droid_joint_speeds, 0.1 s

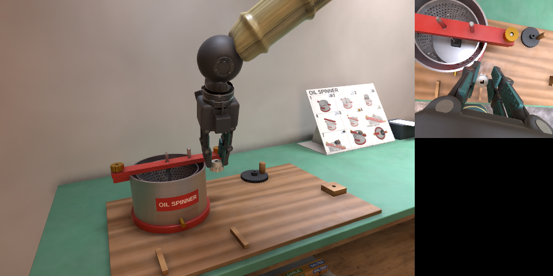R joints 137 27 34 107 103 52 85, 788 -194 196, 31 -14 -94, -39 -92 1, 26. Torso joints 595. Camera 300 163 410, 79 -54 -28, -58 -82 -5

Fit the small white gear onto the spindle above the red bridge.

[-0.17, -0.24, 0.22, -0.49, 0.27, 0.17, -0.23, 0.88, 0.000]
